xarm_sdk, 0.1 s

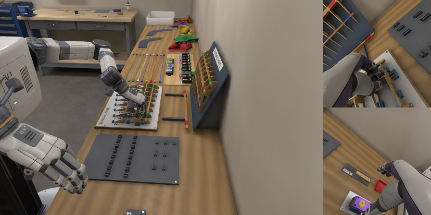R 450 -396 263, 0 -1 -100, 100 0 0, 96, tips 15 -12 123, 21 106 124, 4 106 125, -13 107 122, -28 104 102. L 522 173 30, 5 -1 -100, -100 4 -5, 1, tips 15 -39 125, 23 -55 125, 6 -55 125, -10 -43 56, -22 -42 51. Base. Camera 691 -707 646, -6 84 -54, 100 7 1
right.set_servo_cartesian([449.9, -396.4, 262.8, 179.8, 0.4, 90.0])
right.set_gripper_position(850)
right.move_thumb(14.9, -12.0, 123.1)
right.move_index(21.1, 105.6, 124.2)
right.move_middle(3.9, 106.3, 125.3)
right.move_ring(-12.5, 106.7, 121.6)
right.move_little(-28.1, 104.4, 102.2)
left.set_servo_cartesian([522.3, 172.5, 30.5, -176.9, -0.3, -92.1])
left.set_gripper_position(9)
left.move_thumb(14.8, -38.9, 124.7)
left.move_index(23.4, -55.2, 125.1)
left.move_middle(5.8, -54.6, 125.0)
left.move_ring(-10.2, -42.7, 55.8)
left.move_little(-21.7, -41.7, 51.1)
base.move(0.0, 0.0, 0.0)

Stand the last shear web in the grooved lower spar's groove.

right.set_servo_cartesian([449.9, -396.6, 262.8, 179.8, 0.4, 90.0])
left.set_servo_cartesian([522.6, 172.6, 29.7, -177.0, -0.3, -92.2])
left.set_gripper_position(69)
left.move_thumb(14.9, -36.2, 124.6)
left.move_index(23.4, -57.9, 125.0)
left.move_middle(5.9, -57.4, 125.0)
left.move_ring(-10.6, -42.2, 56.3)
left.move_little(-21.3, -41.7, 51.1)
base.move(0.0, 0.2, 0.0)
